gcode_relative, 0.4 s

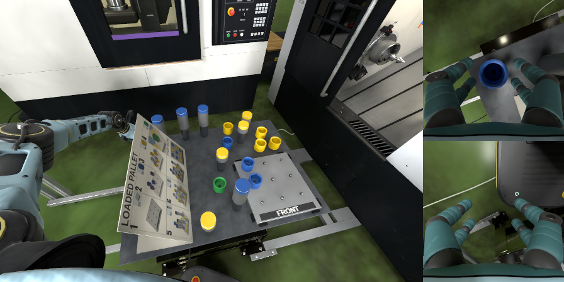R 87 -234 509, 0 0 -100, 0 100 0, 63, tips 19 -40 131, 19 40 131, -19 40 131, -19 -40 131. L 570 542 878, 43 5 -90, 12 -99 0, 61, tips 19 38 131, 19 -39 131, -19 -38 131, -19 39 131. Base. Head 17 49. Camera 127 25 1507, 63 19 -75, 30 -96 0

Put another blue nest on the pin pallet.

T2 G91 G1 X-0.2 Y-0.6 Z-16.6 A0.0 B0.0 C0.0 S60.2
